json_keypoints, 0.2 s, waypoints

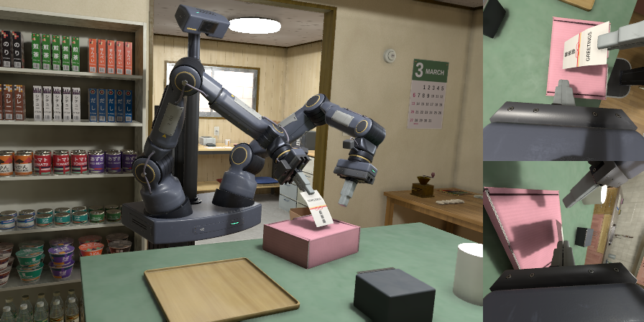R 517 56 169, 77 1 -64, 64 1 77, 0. L 580 136 144, 1 -47 -88, -100 -2 0, 0. Base. Camera 1290 -824 417, -77 62 -14, 63 78 4
{"right": {"points": [425.0, 55.5, 245.9, 511.0, 56.3, 161.6, 523.8, 56.4, 177.0]}, "left": {"points": [579.0, 192.5, 250.2, 570.3, 136.3, 144.1, 590.3, 136.6, 144.2]}, "base": [0.0, 0.0, 0.000]}

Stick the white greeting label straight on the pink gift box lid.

{"right": {"points": [420.7, 54.9, 232.1, 506.3, 55.7, 147.4, 519.7, 55.8, 163.6]}, "left": {"points": [579.3, 175.5, 244.3, 570.6, 119.3, 138.2, 590.6, 119.6, 138.3]}, "base": [0.1, 0.6, 0.000]}
